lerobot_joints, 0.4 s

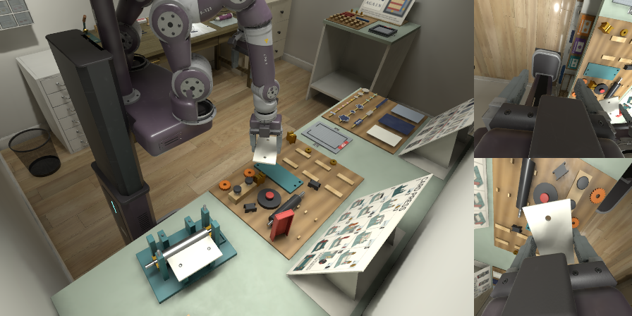R joints 37 -14 67 114 -25 7 132, 241 -340 1044, 7 -11 -99, -58 80 -13, 73. L joints -33 28 10 96 0 46 33, 414 -44 1155, 0 0 -100, 0 -100 0, 94. Torso joints 875. Base. Camera -347 -779 1679, 52 51 -69, 73 -68 5
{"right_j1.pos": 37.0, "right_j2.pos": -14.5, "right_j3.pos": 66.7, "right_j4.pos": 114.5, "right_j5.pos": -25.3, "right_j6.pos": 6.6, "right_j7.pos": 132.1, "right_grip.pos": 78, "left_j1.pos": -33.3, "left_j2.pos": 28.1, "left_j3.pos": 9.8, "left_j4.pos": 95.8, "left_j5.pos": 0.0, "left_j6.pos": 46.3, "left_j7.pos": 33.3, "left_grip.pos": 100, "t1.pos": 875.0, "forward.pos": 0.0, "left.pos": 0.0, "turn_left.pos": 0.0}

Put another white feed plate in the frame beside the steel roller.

{"right_j1.pos": 36.9, "right_j2.pos": -15.0, "right_j3.pos": 66.8, "right_j4.pos": 114.8, "right_j5.pos": -25.4, "right_j6.pos": 6.6, "right_j7.pos": 132.3, "right_grip.pos": 72, "left_j1.pos": -33.1, "left_j2.pos": 27.9, "left_j3.pos": 9.9, "left_j4.pos": 96.1, "left_j5.pos": 0.0, "left_j6.pos": 46.1, "left_j7.pos": 33.1, "left_grip.pos": 100, "t1.pos": 875.0, "forward.pos": -20.5, "left.pos": 39.2, "turn_left.pos": -9.0}
